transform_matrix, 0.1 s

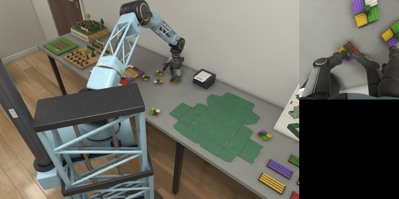R 659 -540 35, -1 0 -100, 99 17 -1, 9, tips 0 -19 175, 30 117 163, 0 14 178, -30 118 163. Base. Camera -589 -61 999, 73 -17 -66, -24 -97 -2
matrix: -0.165 0.986 -0.005 0.659 0.986 0.165 0.001 -0.540 0.002 -0.005 -1.000 0.035; gripper: 0.009; thumb: 0.000 -0.019 0.175; index: 0.030 0.117 0.163; middle: 0.000 0.014 0.178; ring: -0.030 0.118 0.163
base: 0.000 0.000 0.000

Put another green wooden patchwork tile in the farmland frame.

matrix: -0.161 0.987 -0.005 0.662 0.987 0.161 0.001 -0.535 0.002 -0.005 -1.000 0.051; gripper: 0.000; thumb: 0.000 -0.012 0.173; index: 0.030 0.109 0.169; middle: 0.000 0.003 0.173; ring: -0.030 0.110 0.169
